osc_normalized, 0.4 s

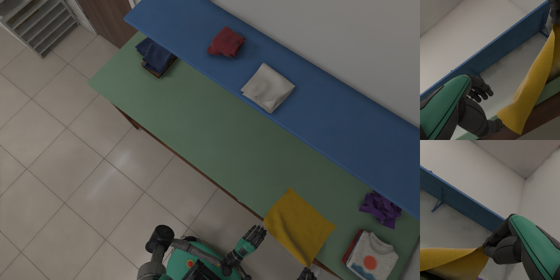R 479 -227 93, 98 14 -14, 13 2 99, 0, tips 13 42 124, 20 48 125, 4 48 125, -13 47 121, -28 49 109. L 491 -8 16, 94 -9 -33, -33 2 -94, 49, tips 15 -16 125, 21 -79 125, 4 -79 126, -13 -80 121, -28 -82 109. Base. Camera 439 242 1219, 21 17 -96, 61 -80 0

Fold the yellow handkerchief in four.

[0.010, 0.001, -0.022, 0.000, 0.000, 0.000, 1.00, 0.000, 0.000, 0.000, 0.000, 0.000, 0.000, 0.000, 0.000, 0.000, 0.000, 0.000, 0.000, 0.000, 0.000, 0.000, 0.013, -0.008, 0.126, 0.035, 0.377, 0.007, -0.05, -0.003, 0.013, 0.000, 0.000, 0.000, 0.000, 0.000, 0.000, 0.000, 0.000, 0.000, 0.000, 0.000, 0.000, 0.000, 0.000, 0.000, 0.000]
